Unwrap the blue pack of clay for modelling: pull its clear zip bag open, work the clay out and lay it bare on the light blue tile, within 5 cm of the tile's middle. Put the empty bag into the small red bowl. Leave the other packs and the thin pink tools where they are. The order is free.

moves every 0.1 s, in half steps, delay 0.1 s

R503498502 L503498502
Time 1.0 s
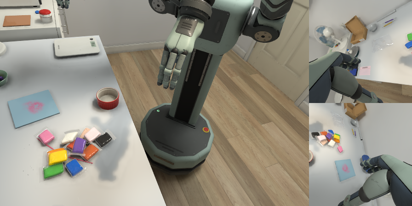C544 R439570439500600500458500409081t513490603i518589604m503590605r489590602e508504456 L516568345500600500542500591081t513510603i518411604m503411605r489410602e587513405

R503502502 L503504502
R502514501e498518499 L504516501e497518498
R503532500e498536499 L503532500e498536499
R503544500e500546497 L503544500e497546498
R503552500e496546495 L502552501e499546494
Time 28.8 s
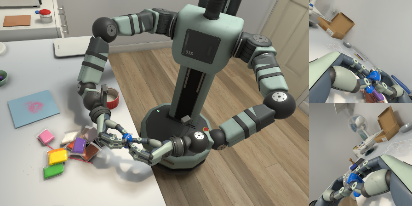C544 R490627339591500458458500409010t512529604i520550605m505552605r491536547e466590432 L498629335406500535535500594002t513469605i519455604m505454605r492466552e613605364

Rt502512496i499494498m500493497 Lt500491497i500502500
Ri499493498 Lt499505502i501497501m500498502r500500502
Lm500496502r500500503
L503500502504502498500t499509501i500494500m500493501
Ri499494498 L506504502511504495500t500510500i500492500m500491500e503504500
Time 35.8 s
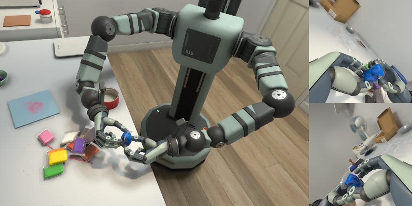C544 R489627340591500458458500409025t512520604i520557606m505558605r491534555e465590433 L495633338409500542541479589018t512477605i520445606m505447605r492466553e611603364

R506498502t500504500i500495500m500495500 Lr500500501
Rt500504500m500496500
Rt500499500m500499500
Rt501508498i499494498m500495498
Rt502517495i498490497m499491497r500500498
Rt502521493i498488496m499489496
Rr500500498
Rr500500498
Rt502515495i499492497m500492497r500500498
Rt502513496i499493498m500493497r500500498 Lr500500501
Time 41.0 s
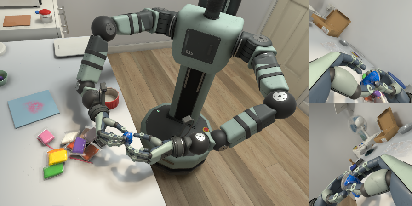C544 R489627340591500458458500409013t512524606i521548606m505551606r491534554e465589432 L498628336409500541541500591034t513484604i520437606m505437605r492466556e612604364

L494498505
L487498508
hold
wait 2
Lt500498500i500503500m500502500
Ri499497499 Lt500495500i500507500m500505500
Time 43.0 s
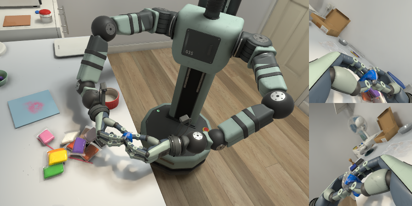C544 R489627340591500458458500409011t513527605i521549606m506551606r491534555e465589432 L496628337409500541541500591013t513474604i520450605m505448605r492466552e611605364

Rm500491496 Lt501490498i499505499m500504499r500500498
Rt501516495m499490496 Lt500491498i499504499r500500498
Ri498493497m499491496 Lt501489497i499506499m500505499r500500498
Rt502525490i497488495m499488494r500500498 Lt501482494i499509497m500508497r500499499
Rt504535482i496482492m499483490 Lt502481493i499510496m500509496
Rt505539478i496480491m498481489r500500498 Lt502480493i498510496m499510496r500499500
Rr500500498 Lt502480492i498510496
Rt506536479r500500498 Lt502479492m499509496
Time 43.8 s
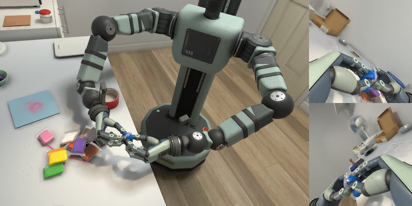C544 R489627340591500458458500409004t512531604i520546605m506548605r491534552e466589432 L496628337409500541541500591008t513472604i520452605m505450605r492465550e611605364

Rr500500498 Lt502478491i498511496m500510495
Rr500500498 Lt502478491
Rr500500498 Lt503476490i497511496m499511495
Rr500501498 Lt503475489i497512495m498512495
Rr500501498 Lt503474488r500499499
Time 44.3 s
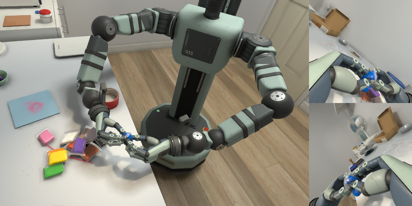C544 R489627340591500458458500409003t512531604i520545605m506548605r491534550e466589432 L496628337409500541541500591006t512471604i519453605m505451605r492465550e611605364

Rr500501498 Lt503479492i499510496m500510496
Rr500501498 Lt502485495i499508498m501507497
Lt501490497i500505499m501505498r500501501
Rr500501499 Lt501488496i499506498m500506498r500501502
Lt501486495i499507497m500507497
R498498503t506535480 L504498501t502484495
L507498500t502483494i498508497m499508496
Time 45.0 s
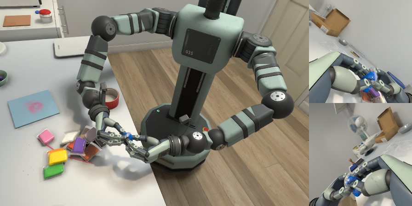C544 R489627340591500459459500409002t511532604i520545605m506548605r491536547e465589432 L496628337409500541541500591007t513472605i521454605m506451605r492465551e611605364

R495500504m498482490 Lt502482494m499509496
R494500505 L508498499t502481493i497509497
R491498506 L510498497t502480493m499510496
R491498506i496483492 L512498497t502479492i498510496
R489498505 L514498495t502478491i498512495m499511495r500500499
R488498506 L515498493t502477490m499512494
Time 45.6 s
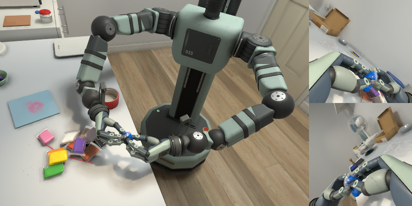C544 R489627340591499459459500409002t511532604i520544605m505547605r491536547e465589433 L497628337409500542542500591006t513471605i521454606m505451606r492465551e611604364

Rt507536479m499482489 Lt502476490i497513495m499513494
Lt503475489
Lt503474488i496513494m499514493
Lt503472487i495514494
Ri495483491 Lt503471486m499515492r500499499
R486500505 L515500493i497515493
R485498507m499482489 L516500492t504470485i498517492m500516491
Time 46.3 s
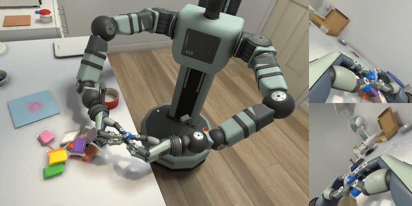C544 R489627340591500459459501409001t512532604i520544605m505547605r491536547e465590433 L497628337409500542542500591004t512470605i517454606m502453606r492465549e611604364

R483496507 L517502490t505469484
L518502488i498518492r500500499
R480500508 L521500488t503467482m499516491
R477500508 Lt503466481m498517490
Lt503465481i494519491
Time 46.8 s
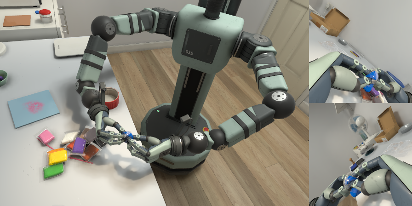C544 R489627341591499460460500409001t512532604i521544605m505546605r491536547e465590433 L497628338409500542542500591003t514469605i521455606m506453606r492464548e612604364

Lt503464480i494520490m498518489
Lt504464479i494521490m498519489
L521500485t504463478i494522489m499520488r500499499
Lm498520488
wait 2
R480496508498504499500 L521498485500498503500i494522489
R477494508496504495500 L522494486503498507500
R477492508496502495500 L522492486504498508500
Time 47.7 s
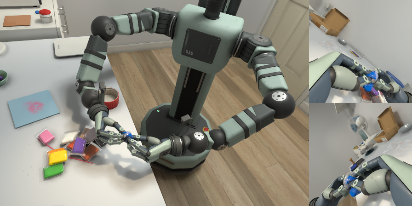C544 R489626341591498459459500409001t513532604i521544605m505546605r491536547e465590433 L497628338409499542542500591001t514468605i520455606m505454606r492463547e612605364

R474492509496502495500 L523494485504496508500
R474492509496502492500 L523492485503496507500m498520488
R474492509496504492500 L524492483503498507500
R473490510496504492500 L524492483504498508500
R471490509496504492500 L524492483503498510500
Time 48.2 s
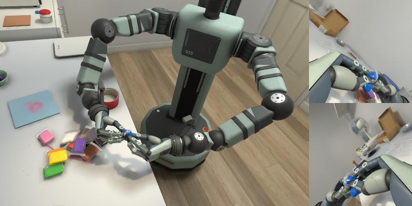C544 R489624341591490460459500409001t512532604i521544605m505546605r491536547e464592433 L497625338410491542543500591001t514468605i520455606m505454606r492463547e612607364

L524496483503496507500t504462477
hold
hold
hold
hold
Rt505535480i495484492m499483490
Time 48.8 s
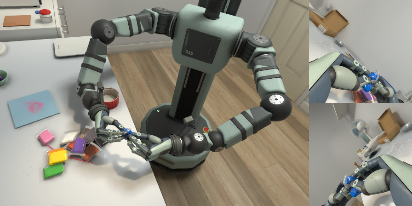C544 R489624341591488460459501409001t512532604i521544605m505546605r491536547e464593433 L497625338410488542542500591000t514468605i520455606m505454606r492463547e611608364

R471498509t505533482i495485492m499485491
R470498511t504531484i496485493m499485492
R470496511t504531485i496486494m498486492 Lm498520487
R470496511t504530485m498486492
Rt504530485
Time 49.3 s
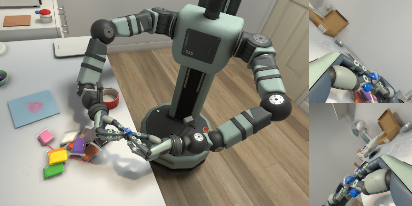C544 R488624341591487460459501409002t512531605i517545606m507545606r491536547e464593434 L497625338410488542542500591000t514468605i520455606m505454606r492463547e611608364

Rt504530485i500485493 L526500481
Rt504530486
Li493522489
Ri502485494
Rm501487493 Lt504464479i493521490m498519488
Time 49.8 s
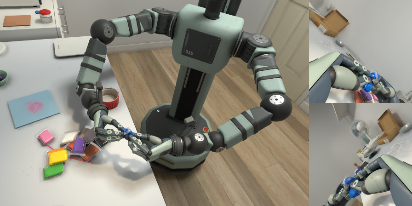C544 R487623341590487459459500409002t511531605i514545606m503545606r491536547e464593434 L498625337410488542542500591000t514468605i521456606m505455606r492463547e612608364

Rt505529486 Lt503466481i493519491m498518489
R477500508 Lt503467483i494518492m498517490
L523498485t502468483
R476500510 Lt502469484i494517492
Lt502469485m498516491
R478498506
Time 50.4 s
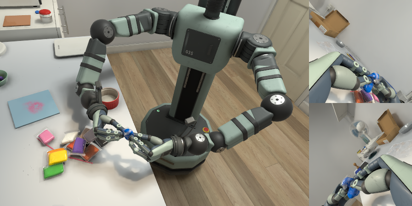C544 R485624342590487458458500409000t513538603i514544606m503539603r491536547e463594435 L500625335409488540541500591000t514468605i520456606m506456606r492463547e613608364

Rt503521489m501494496 Lt502470485
Li495516493
R503498502t502517491m501497498 Lt502470486
Rt501515493i503488495
Rt500498501i504503501m501495492r500500501
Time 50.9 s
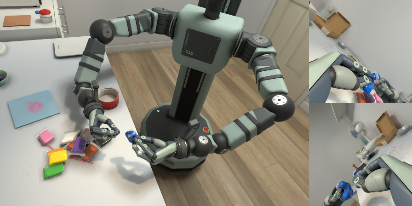C544 R484624342590488458458500409000t513540602i516546606m504535600r491536547e463594435 L501625335409488540541500591000t514469606i522458605m505456606r492463547e614608364

Rt499477505i500527502m501494479r500499503 Lt502469485
Rt497457502i499538499m502499468r500499504
Rt498461501i497536496m501504472r501497506
Rt499471497i496519495m500506484r500498506 L502498501
Rt501483497i497511497r500499504
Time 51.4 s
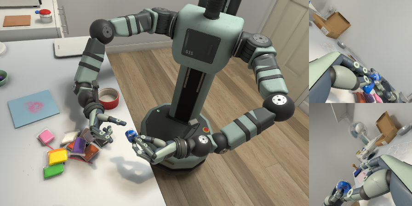C544 R484624342590487458458500409047t512499606i515583606m506534565r492533553e463594435 L501625335409488541541500591000t514469606i522459605m505456606r492463547e614608364

Rm500502498
Rm500501498
Rt500499500i500498501
R503496502508502499500t500503501i500493501 L503498502498500496500
R505496504524506498500t500507501i500489501 L503498502496500492500
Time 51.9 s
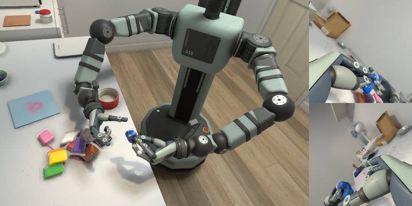C544 R484624342590488458457503410058t513490604i513586605m505536562r491534555e463592435 L501625335409489541541500591000t514469606i522459605m505456606r492463547e614607364

R506492505531510498500t500510501i500489501 L503494502495500489500
R506492505534510497500t500511500i500489500 L503496502494500488500
R508494503537510497500t500511500i500489500 L502496501494500488500
R506496502537510497500t500510500i500489500 L502498501494500488500
R505494504536510499500t500511500i500490500 L502496501494500488500
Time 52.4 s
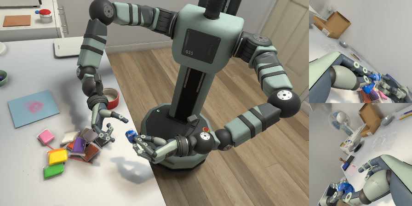C544 R485623342585500447450532419033t513506605i513568605m505536562r491534555e465573439 L501625335409501541541500591000t514469606i522459605m505456606r492463547e615601364

R505494504536510499500t500510500i500489500 L502496501495500486500
R506494505537510497500t500509500i500489500 L502496501495500486500
R505494504537510497500t500509500i500495500 L502496501494500488500t502469486
R506494502536510499500t500510500i500495500 L502498501494500488500
R506494502536510499500t500502499i500495499 L500496503494500488500e502486501
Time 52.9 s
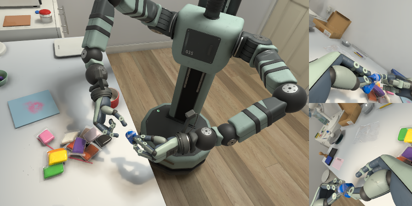C544 R486622342579517441444559442011t513522605i513555606m505536562r491534555e471559441 L501625335410515541541500591000t514470606i522459605m505456606r492463547e616595363

R506494502536510499500t501509497i502486496m500500498r500500499 L500496503495500486500
R504494501535510496500t500502500i500499500m500501500r500500501 L502496501495500486500
R504492501535512496500t500501500i499500500 L500496503494500488500
R503492502536512499500t500509498i500494498m500500499r500500499 L499498504494500488500
R506492502536510499500t499499501i499503501m500500501r501500500 L500496503492500487500
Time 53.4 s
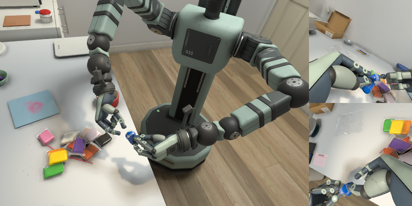C544 R486621342574534442442576470000t513528603i514546603m505537561r491534555e480551440 L501624335412527540541500591000t514470606i522459605m505456606r492463547e616590364

R506494502534510497500t500501500i500501500 L502496501494500488500
R504494501535510496500t500497502i499507502m500500501r500500501 L502496501494500488500
R503494500535510496500 L500498503495500486500
R503496500537510497500 L499496502495500486500
R504496501537510497500 L500498503494500488500
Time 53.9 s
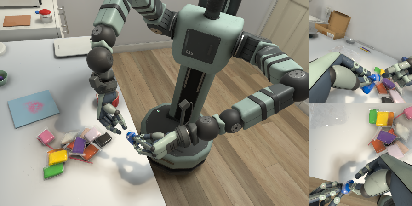C544 R487620342571548447444583499006t513526605i513552605m505537563r492534556e487551435 L501624335416538538541500591000t513470606i522459605m505456606r492463547e614584365

R504496501534510497500 L500498503494500488500
R504494501534510497500 L500496503494500488500
R504494501526508499500 L500496503495500489500t503468485
R503496502513504499500
R500498503
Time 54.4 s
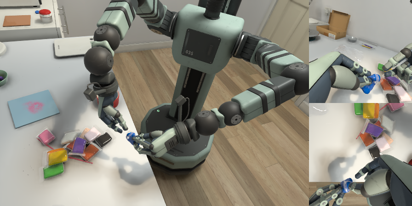C544 R488619342568558456447581525006t513526605i513552605m505537563r492534556e491555429 L501624335420547536541500591000t513470606i522459605m505456606r492463547e613580366

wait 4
R500500503
hold
hold
Rt500502500i500499500
R506502502i500498500
R510506500
R514508498i500499500
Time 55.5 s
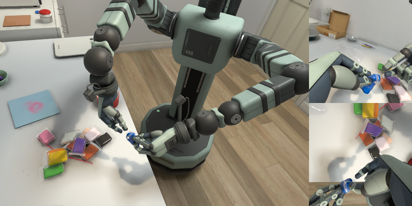C544 R488620342568558456447581524004t513528605i513551606m505537562r492534556e491555428 L501624335420547536541500591000t513470606i522459605m505456606r492463547e613580366

R516508499
R514508501
R513506499
R507504500
hold
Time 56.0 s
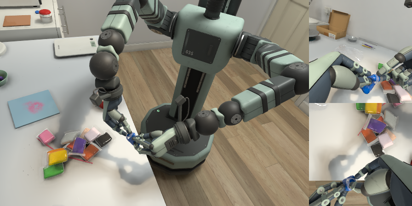C544 R491622341568558455446581524003t513528605i513551606m505537562r492534556e492556428 L501625335420547536541500591000t513470606i522460605m505456606r492463547e613580366

Rt499499499
R503500502
Rt499503500i500498500
R504500501t500504500i501495500
R504502498i501494500
R504502498t500505500i501493500
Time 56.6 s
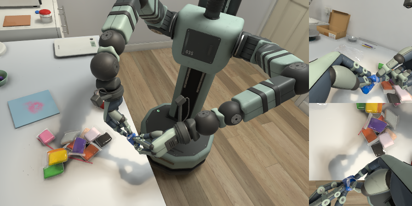C544 R491623341568558455447581524000t513530605i513549606m505537562r492534556e492556427 L501625335420547536541500591000t513470606i522460605m505456606r492463547e613580366

Rt500505500i501492499
R504500501t500506500i501492498
Rt500507499i501491497 Li494512494
Rt501506499i501495499
Rt502518493i503485493m500500498r500500498
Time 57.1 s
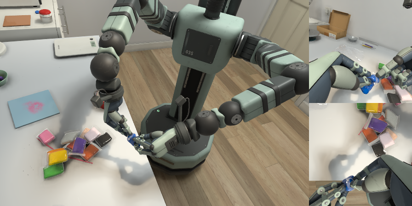C544 R491623341568558455447581524000t512532606i514542605m505537562r492534556e492556427 L501625335420547536541500591000t512469606i520459605m505456606r492463547e613580366

Rt503529487i505474486m500500497 Li495514494
Rt504535482i507468480r500500497
Rm500500497
Rm500500497r500500498
Rr500500498
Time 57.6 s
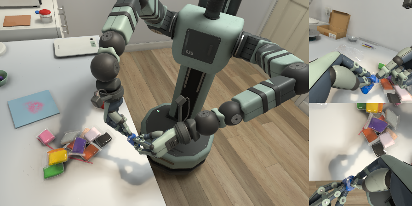C544 R492623341568558455447581524000t512533605i514541605m505537558r492534552e492556427 L501625335420547536541500591000t512470606i520459605m505456606r492463547e613580366

Rm500500497r500500498
Rr500500498
Rm500500498r500500498
Rm500500498r500501498
Rr500501498
Rm500501498
Rr500501499
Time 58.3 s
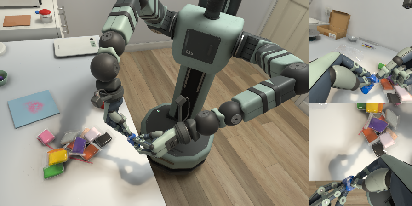C544 R492623341568558455447581524000t512533605i514541605m505538553r492536547e492556427 L501625335420547536541500591000t512470606i520459605m505456606r492463547e613580366

Rr500501499
hold
Rr500501499
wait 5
Rt505534481
hold
Lt506461478i494518490m498519488
Lt506459476i493519490m498520487
hold
Rt505534482
hold
hold
R499502502
R495504504
R494504505
R493504507
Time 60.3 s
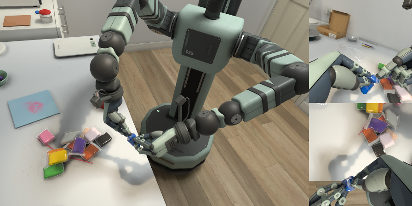C544 R491623341568558456447581524000t512533605i514541605m505538553r492536547e491557427 L501625335420547536541500591000t511469606i520460605m505457606r492463547e613580366

R491504506
R490504507
hold
hold
hold
